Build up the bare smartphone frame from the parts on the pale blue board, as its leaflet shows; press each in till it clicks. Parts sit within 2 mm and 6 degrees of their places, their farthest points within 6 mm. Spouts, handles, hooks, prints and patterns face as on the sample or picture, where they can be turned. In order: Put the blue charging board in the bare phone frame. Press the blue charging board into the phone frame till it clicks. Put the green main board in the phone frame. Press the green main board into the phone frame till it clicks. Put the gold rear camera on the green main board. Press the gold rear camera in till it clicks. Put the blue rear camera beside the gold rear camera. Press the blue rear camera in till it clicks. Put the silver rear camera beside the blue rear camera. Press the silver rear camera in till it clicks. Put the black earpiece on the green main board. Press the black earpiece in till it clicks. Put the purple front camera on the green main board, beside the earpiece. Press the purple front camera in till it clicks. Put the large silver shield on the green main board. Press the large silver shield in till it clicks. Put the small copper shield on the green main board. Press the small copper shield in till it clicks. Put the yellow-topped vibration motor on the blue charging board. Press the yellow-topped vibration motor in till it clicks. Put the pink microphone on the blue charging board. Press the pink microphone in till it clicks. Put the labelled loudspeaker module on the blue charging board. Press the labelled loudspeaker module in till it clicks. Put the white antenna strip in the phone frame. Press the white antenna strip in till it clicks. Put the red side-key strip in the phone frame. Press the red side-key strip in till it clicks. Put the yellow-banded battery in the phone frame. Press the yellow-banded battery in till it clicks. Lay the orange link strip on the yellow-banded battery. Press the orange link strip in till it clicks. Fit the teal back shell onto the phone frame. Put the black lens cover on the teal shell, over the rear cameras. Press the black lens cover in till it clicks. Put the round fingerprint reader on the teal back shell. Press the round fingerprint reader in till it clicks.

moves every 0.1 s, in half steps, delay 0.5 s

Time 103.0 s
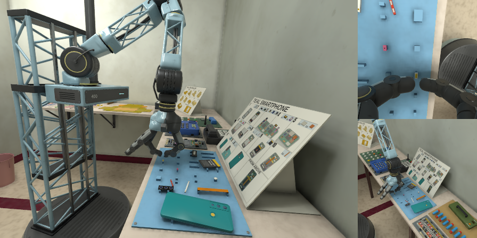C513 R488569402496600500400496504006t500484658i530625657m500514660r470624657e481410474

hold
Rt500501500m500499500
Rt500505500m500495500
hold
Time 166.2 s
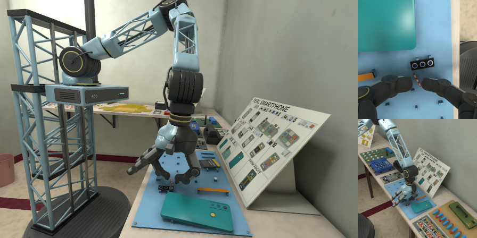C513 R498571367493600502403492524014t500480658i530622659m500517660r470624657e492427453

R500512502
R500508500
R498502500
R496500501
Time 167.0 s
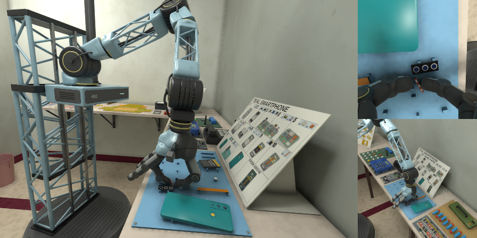C513 R499575367493600502403492524013t500480658i530622659m500517660r470624657e493430452

Rt500503500m500495500
Rt500503500m500495500
Rt500504500i500503497m500495500
Rt500504500m500495500
Rt500504500m500495500
Rt500505500
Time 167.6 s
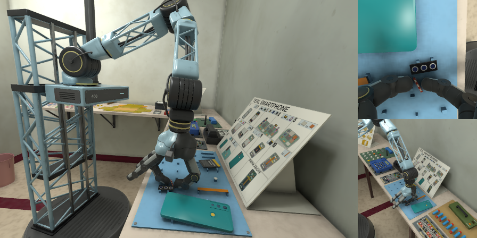C513 R498575367493600502403493524013t500480658i530622659m500517660r470624657e493429452

Rt500505500
Rt500505499
Rt500501499i500503497m500497498r500499501
Rt500502498i500499500m500493497r500496504
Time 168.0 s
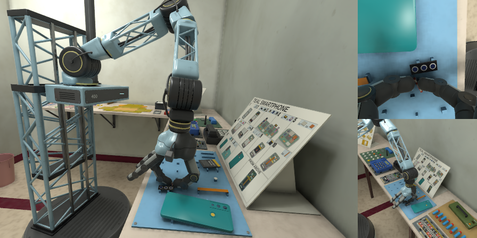C513 R498575367493600502403493524003t500484658i530621660m500510660r470624657e493429452

Ri500497503r500494505
Ri500496503r500492506
Ri500497502r500492506
Ri500497502r500492506
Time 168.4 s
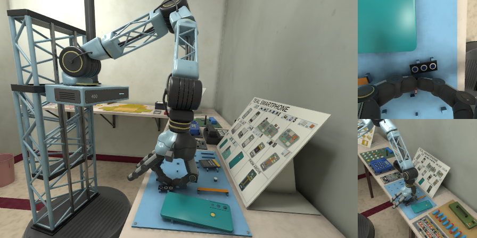C513 R498575367493600502403493524000t500488659i530621660m500508661r470624657e493429452

Ri500494504r500493505
Ri500494504r500492505
R500498500i500494504r500492505
R500494500i500495503r500493504
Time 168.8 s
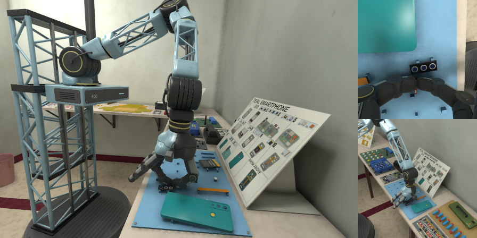C513 R498575367493600502403493524000t500487659i530616664m500507661r470618662e493429452

R500488500
R498484500i500497501
R498486500i500497501
R500492500i500497501
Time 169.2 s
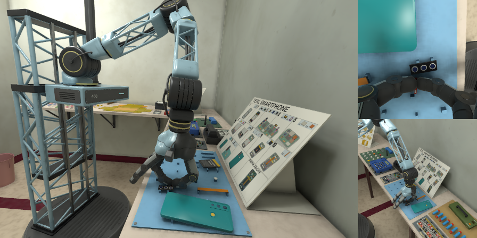C513 R498575367493600502403493524000t500487659i530611668m500507661r470610668e493429452

hold
hold
hold
R500490500
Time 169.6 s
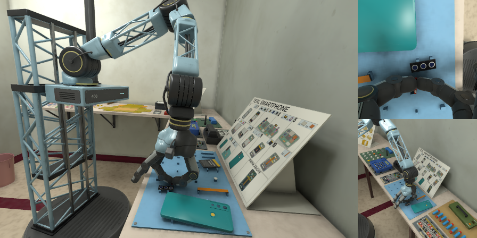C513 R498573367493600502403493524000t500487659i530605671m500507661r470603672e492428452

R501482504500496500500
R505480526500484502500
R510484549500470502500e490476547
R517490580500452502500e484468564
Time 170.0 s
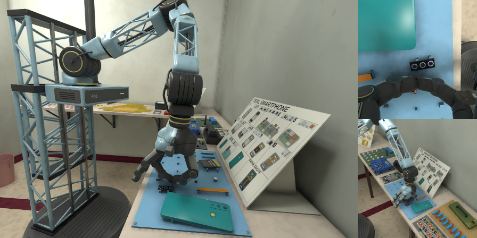C513 R498572367493600502403492524000t500487659i530602672m500507661r470603672e492427453

R521496603500436502500e476458571
R524500622500426502500e469454577
R527500631500420502500e464454578
R526500635500418502500e461456575
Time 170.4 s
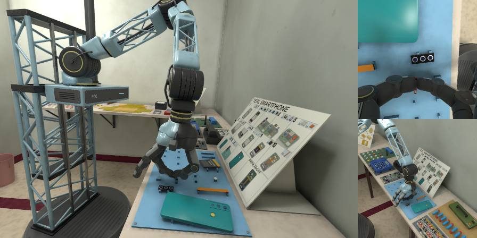C513 R499569371492600501402492516000t500487659i530602672m500507661r470603672e491425455

R525500637500418502500e458458571
R526500635500418502500e457462564
R526500633500420500500e459466558
R523500622500426500500e463472549
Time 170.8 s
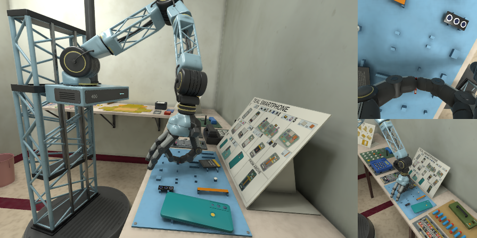C513 R504568394492600496406491466000t500487659i530602672m500507661r470603672e486416470

R520500607500434500500e469478538
R516506585500448500500e480488526
R513512562500462500500e491496514
R508514537500478500500e501502504
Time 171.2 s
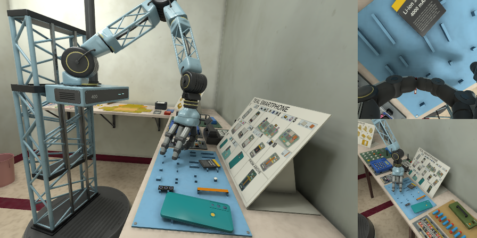C513 R510568423494599491445489417000t500487659i530602672m500507661r470603672e477407485

R503512515
R501506504502498500500
R500502500
hold
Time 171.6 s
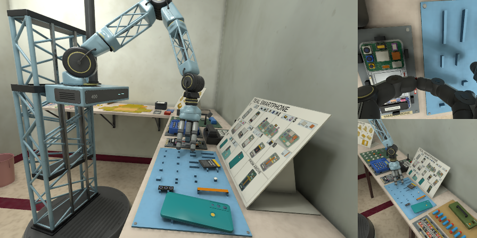C513 R515569445499599488488488401000t500487659i530602672m500507661r470603672e470403495

hold
R498508500
R496516501
R498514500
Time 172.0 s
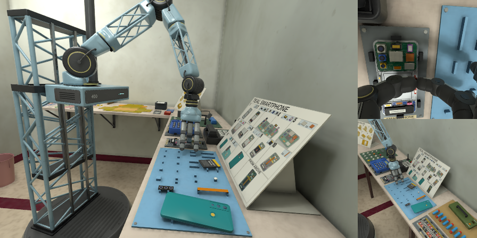C513 R516571448499599488495488401000t500487659i530602672m500507661r470603672e471403496

R498508500
R500504500
R500502500
hold
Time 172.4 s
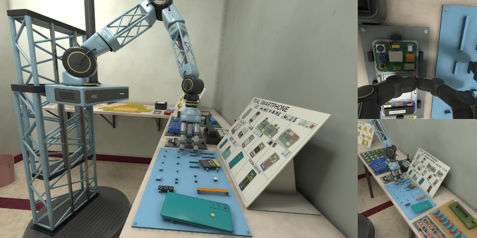C513 R515572448499599489495489401000t500487659i530602672m500507661r470603672e471404495

hold
Ri500507497m500497497r500506497
Rt500501499i500512493m500500499r500512493
Rt500499499i500515490m500503499r500516489
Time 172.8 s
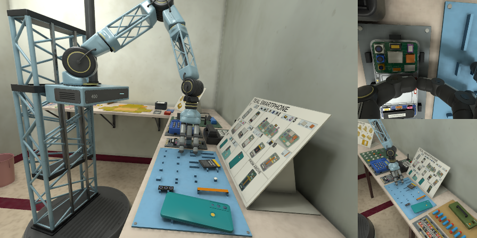C513 R515574448499599489495489401000t500487659i530602672m500507661r470603672e473405495

Rt500495500i500513490m500506500r500514490
Rt500496500i500511492r500510492
Rt500498500m500503500r500506495
Rt500501500i500504497
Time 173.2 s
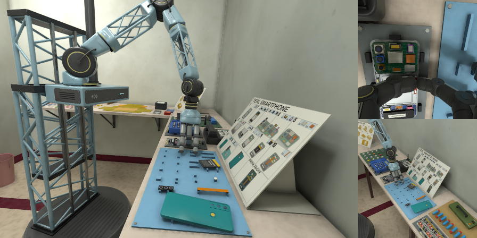C513 R515574448499599489495489401000t500487658i530607670m500507661r470606671e473405495

hold
Rr500501499
hold
hold
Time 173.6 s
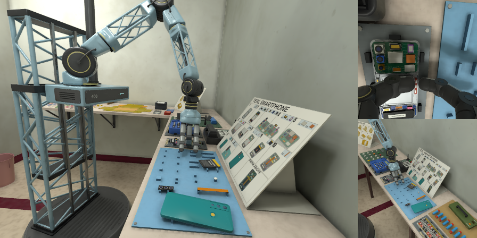C513 R515574448499599489495489401004t500484658i530621660m500512660r470621660e473405495

R500494500
R498486500
R495488495
R490496490498500500500
R487500485
R485500482
R488504487
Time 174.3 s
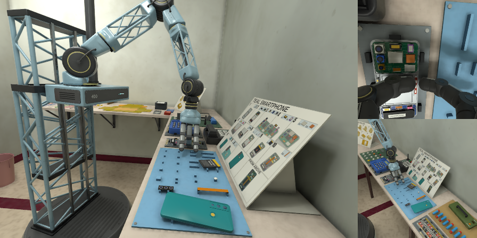C513 R515574448499599489495489401004t500485658i530625657m500513660r470624657e472405495

R495508495
R500510502
R502512500
R500514498
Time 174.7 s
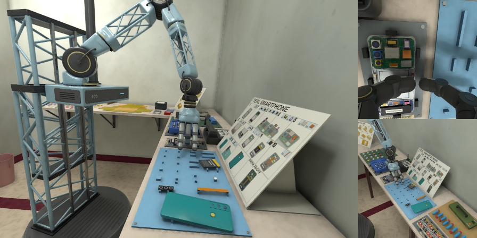C513 R513572446500599488495488401004t500485658i530625657m500513660r470624657e471403494

R500514498t500498502
R500514498t500497503
Rt500496504
Rt500495505
